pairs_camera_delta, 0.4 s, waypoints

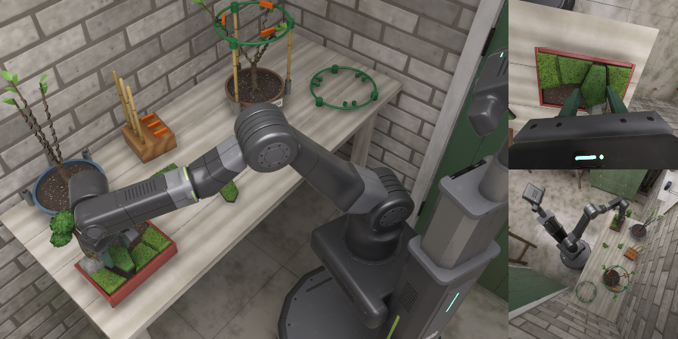R -322 194 1125, 2 65 76, -46 68 -57, 49. Base. Camera 1062, -2 -66 -75

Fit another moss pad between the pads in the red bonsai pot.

position x=-2 y=+4 z=+0 rotation rx=-0.1 ry=+1.0 rz=+1.2 grip=-2
